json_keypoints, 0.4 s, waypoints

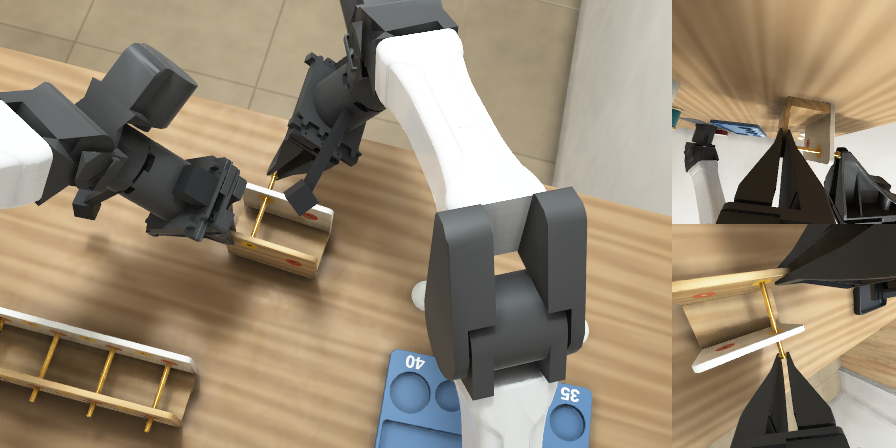R 435 -39 862, -5 52 -85, 16 85 51, 7. L 356 4 851, -9 -73 -68, 99 -16 4, 5. Camera 97 -104 1603, 36 -1 -93, 15 -99 6
{"right": {"points": [440.4, -101.2, 964.8, 432.5, -50.7, 855.4, 436.9, -27.3, 869.3]}, "left": {"points": [366.3, 90.8, 932.8, 368.3, 1.6, 851.7, 343.2, 5.6, 850.6]}}

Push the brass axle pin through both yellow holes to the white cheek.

{"right": {"points": [428.7, -108.0, 958.9, 422.8, -45.7, 856.0, 425.8, -29.6, 867.5]}, "left": {"points": [366.3, 90.8, 932.8, 365.6, 2.0, 851.6, 345.8, 5.1, 850.7]}}
